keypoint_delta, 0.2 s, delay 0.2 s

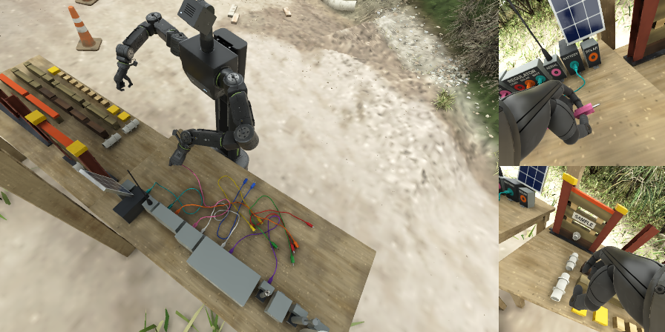R -628 1011 1111, 20 97 -16, -63 0 -77, 15, tips 14 20 91, 14 59 92, 6 37 62, -8 34 56, -18 33 50. L -300 1094 682, -25 94 25, 43 -12 89, 3, tips 14 -28 90, 16 -49 91, 5 -38 53, -8 -36 47, -18 -35 43. Base. Camera 1182, 8 85 52, 100 -9 0

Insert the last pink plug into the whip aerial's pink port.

R500500500498500496503500503t500500500i500500499m500500500r500500499l500500500 L503504467479498486495500491t504478486i504520486m500500500r500500500l501501501 B500500500
